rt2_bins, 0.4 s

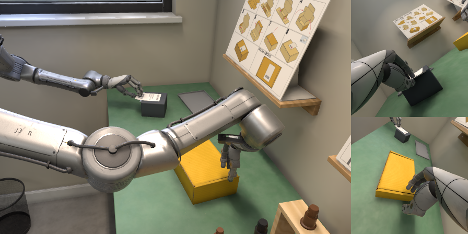R 770 -189 938, -11 -5 -99, 21 97 -7, 44, tips 14 21 134, 25 80 135, 7 81 135, -11 82 132. L 583 457 881, 71 -23 -66, -63 21 -75, 2, tips 17 -42 134, 24 -60 135, 6 -62 135, -11 -58 131. Base. Camera 455 -781 1495, 21 84 -51, 97 -23 3

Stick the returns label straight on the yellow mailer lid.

0 128 128 128 128 128 128 147 128 128 128 128 128 128 128 128 128 128 128 128 129 128 143 128 128 128 255 128 128 128 128 128 128 128 128 128 128 128 128 128 128 128
